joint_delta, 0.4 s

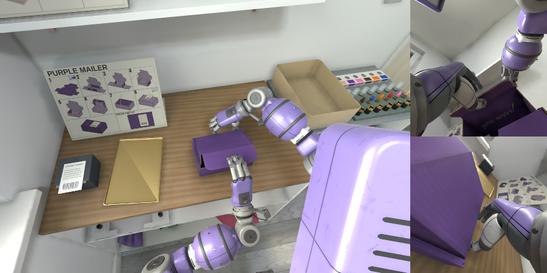R joints 109 15 -60 48 90 -73 -65, 678 -37 862, 17 0 -98, 6 100 1, 63, tips 16 8 124, 21 86 125, 4 86 125, -12 86 122. L joints 61 21 -76 116 -92 -77 86, 485 -17 947, 100 0 -4, -4 0 -100, 27, tips 15 -25 124, 21 -66 126, 4 -68 125, -12 -68 122. Torso joints 321. Base. Camera 198 154 1548, 56 -13 -82, -22 -98 0

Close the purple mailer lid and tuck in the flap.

R500500500500500500500501t500500500i500500500m500500500r500500500 L500500500500500500500486t500495500i500510499m500508500r500508500 B500500500
